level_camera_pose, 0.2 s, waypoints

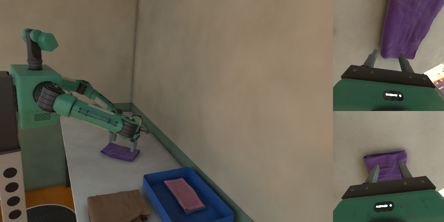R -147 818 1515, -2 99 -12, -18 -12 -98, 57. L -319 825 1628, -5 97 -25, -19 -25 -95, 64. Base. Camera 889, 3 32 95, 99 -11 0
R463704629498599488482488402057 L420706657495597475481475405064 B500500500

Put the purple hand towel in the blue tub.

R463704630497599488481488402057 L420706657495597475480475405058
